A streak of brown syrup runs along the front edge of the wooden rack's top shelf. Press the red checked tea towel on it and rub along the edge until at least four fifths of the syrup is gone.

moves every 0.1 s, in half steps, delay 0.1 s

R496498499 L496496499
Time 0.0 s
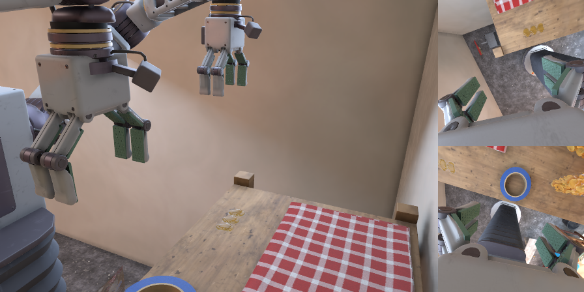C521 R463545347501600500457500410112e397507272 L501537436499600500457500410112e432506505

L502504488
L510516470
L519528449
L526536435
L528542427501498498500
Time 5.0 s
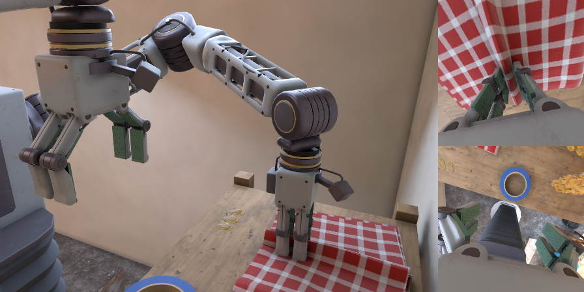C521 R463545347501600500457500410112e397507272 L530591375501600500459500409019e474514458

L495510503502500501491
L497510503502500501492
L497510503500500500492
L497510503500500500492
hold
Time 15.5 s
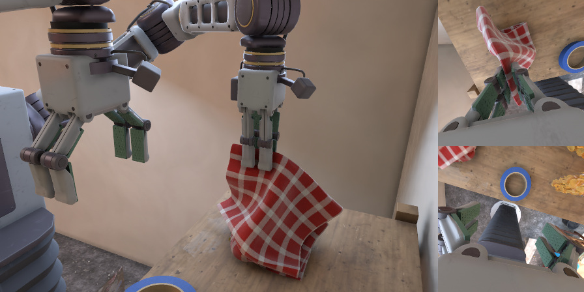C521 R463545347501600500457500410112e397507272 L518555384499600500459500409014e464505472

L588512451
L569530462e540530429
L552542471e545554454
L543554478499498497500e547568467
L532576485e537562476
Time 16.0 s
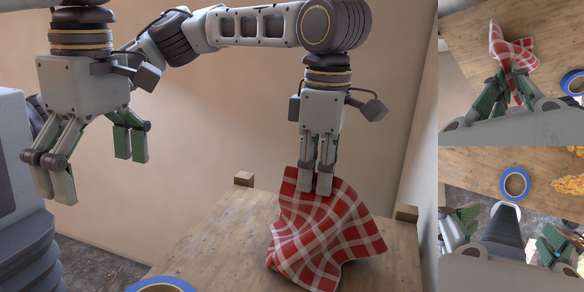C521 R463546346501600500457500410112e397507272 L538561373500600500459500409014e473511453

L522592490e526548483
L511588493e518536489
L504570495e515530492
L498552499
L496536499
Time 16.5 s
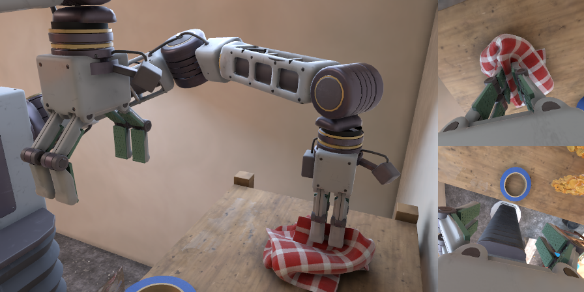C521 R463545347501600500457500410112e397507272 L543583370500600500460500408014e480522451

L496520499
hold
hold
hold
hold
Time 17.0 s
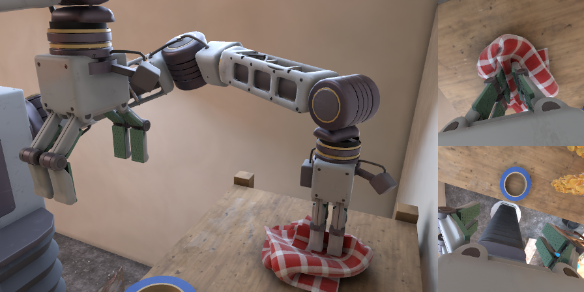C521 R463545347501600500457500410112e397507272 L543586370501600499460500408014e480523451

hold
hold
L496504501502502501516
hold
L496500499500500500532
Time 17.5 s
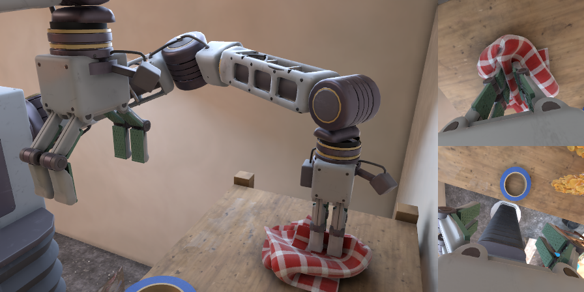C521 R463545347501600500457500410112e397507272 L543586371501600500459500409021e480523451

L496496499
L494490500500500500540
L491478501500500500540
L486466504500500500540
L477450507500500500537
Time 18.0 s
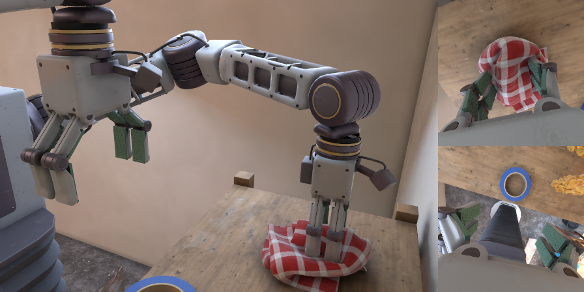C521 R463546347500600500457500410112e397507272 L543583371500600500459500409085e480523451

L470436509
L460426514
L452428518
L447436521
L448444519
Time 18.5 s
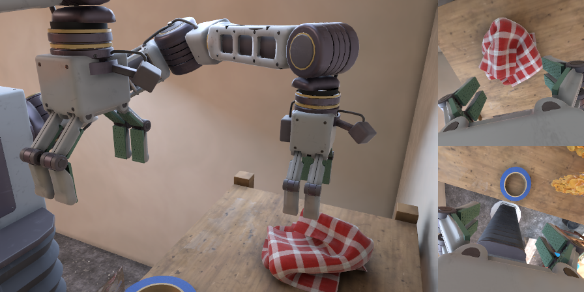C521 R463545347501600500457500410112e397507272 L533567375501600500459500409112e476516458

L455454517
L464466514
L479482506e501504503
L492492499
hold
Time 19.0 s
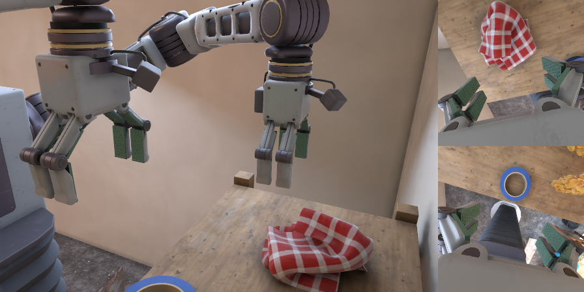C521 R463545347501600500457500410112e397507272 L524558379501600500459500409112e472513465

hold
hold
hold
L494496500
L492496499
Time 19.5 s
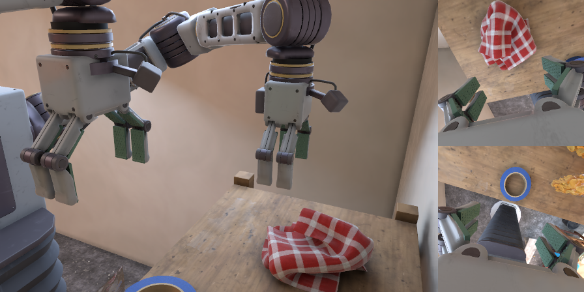C521 R463546347501600500457500410112e397507272 L525558379500600500459500409112e472513465

hold
L496496499
hold
hold
hold
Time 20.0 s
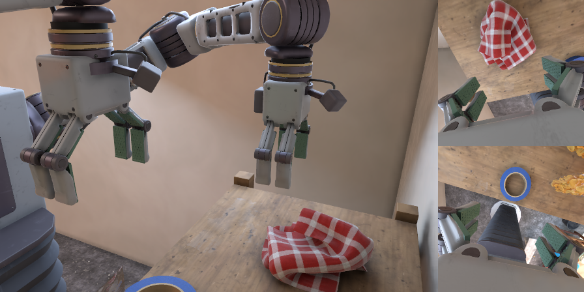C521 R463546347501600500457500410112e397507272 L524558379500600500459500409112e472513465

hold
hold
hold
hold
hold
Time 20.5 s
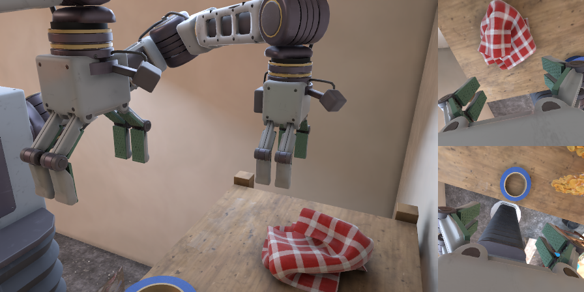C521 R463546347501600500457500410112e397507272 L524558379500600500459500409112e472513465

hold
hold
hold
hold
hold
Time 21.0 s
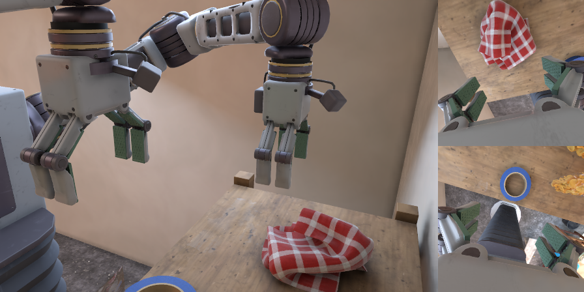C521 R463546347501600500457500410112e397507272 L524558379500600500459500409112e472513465

hold
hold
hold
hold
hold
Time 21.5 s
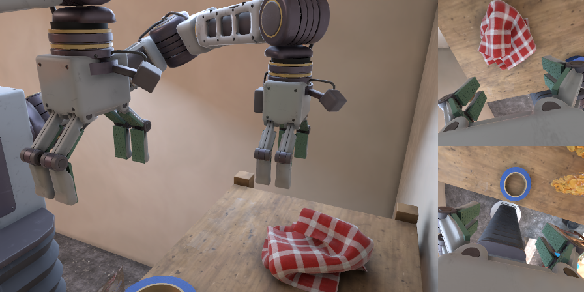C521 R463546347501600500457500410112e397507272 L524558379500600500459500409112e472513465

done
